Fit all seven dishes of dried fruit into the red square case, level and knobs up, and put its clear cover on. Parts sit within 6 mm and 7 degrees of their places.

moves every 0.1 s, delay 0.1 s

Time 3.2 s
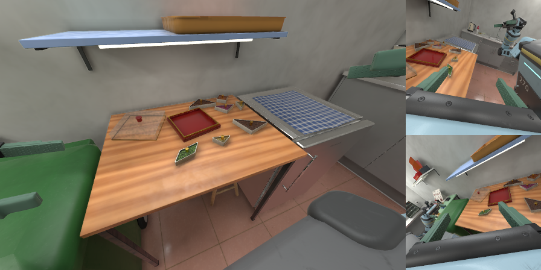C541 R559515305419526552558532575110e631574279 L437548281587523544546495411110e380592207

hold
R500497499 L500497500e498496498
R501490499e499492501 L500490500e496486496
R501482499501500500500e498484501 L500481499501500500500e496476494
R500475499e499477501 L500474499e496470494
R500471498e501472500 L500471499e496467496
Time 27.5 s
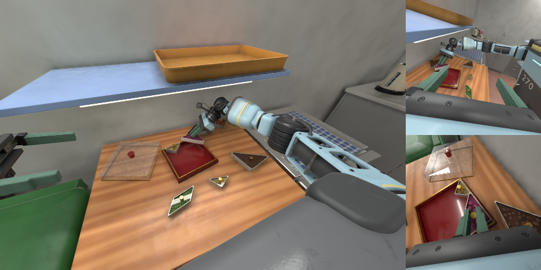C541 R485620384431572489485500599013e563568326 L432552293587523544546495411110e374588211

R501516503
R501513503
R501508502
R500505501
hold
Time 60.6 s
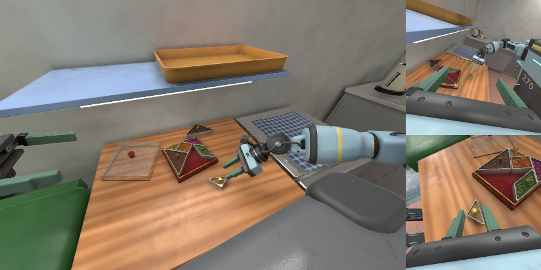C541 R522617326427568494492500600039e626554295 L432552293587523544546495411110e374588211

hold
hold
R496505500
R492510499
R487518498
R486522497
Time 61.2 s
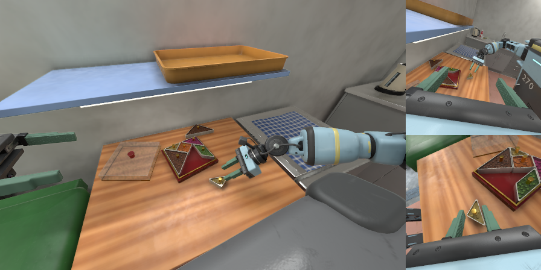C541 R520620325427568494492500600039e625555297 L432552293587523544546495411110e374588211

R490521498
R495515499500501500500
R499509500
R500504500
R500502500
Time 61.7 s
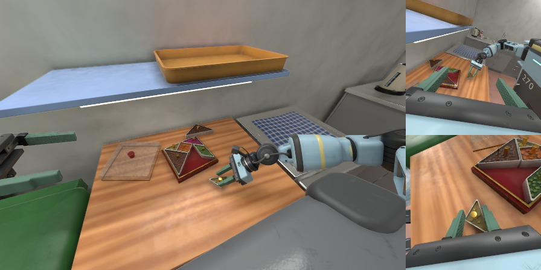C541 R516629324427568495493500600039e620558301 L432552293587523544546495411110e374588211

hold
hold
R500499500500500500461
hold
hold
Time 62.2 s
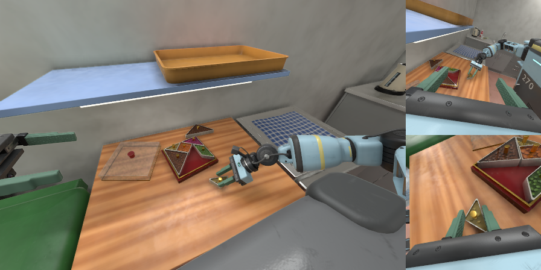C541 R516629324427568495493500600032e620559301 L432552293587523544546495411110e374588211

hold
hold
hold
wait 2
R500494500
R500485500
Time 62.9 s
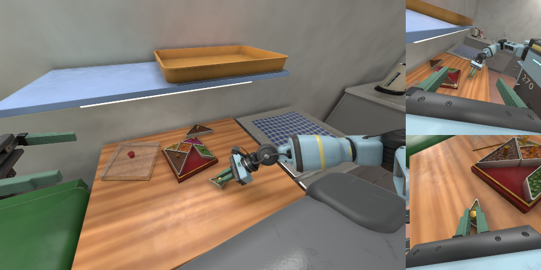C541 R516629324427568495493500600013e620558301 L432552293587523544546495411110e374588211

R499473502500501500500
R497464504500504500500
R493464510500508500500
R489471515500513500500
R485483519500516500500e492493510
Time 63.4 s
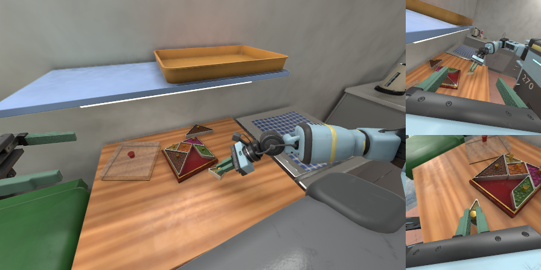C541 R514613328427568501502500600013e623554299 L432552293587523544546495411110e374588211

R484492522500518500500
R484497523499519500500
R484499523499519500500
R485501523500519500500
R484500523500520501500
